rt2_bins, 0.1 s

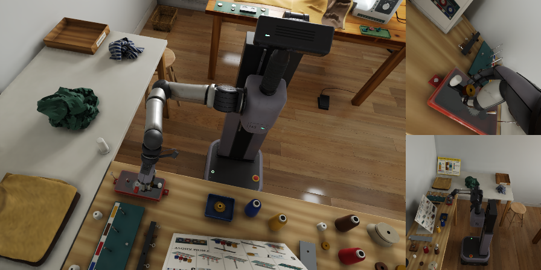R 433 -404 832, -1 1 -100, 98 -19 -1, 23, tips 11 22 104, 20 58 105, 5 59 105, -8 34 51. Base. Camera 761 -202 1728, -55 -3 -83, -14 99 6

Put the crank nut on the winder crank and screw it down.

0 128 127 128 129 128 169 177 128 128 128 128 128 128 128 128 128 128 128 129 128 128 128
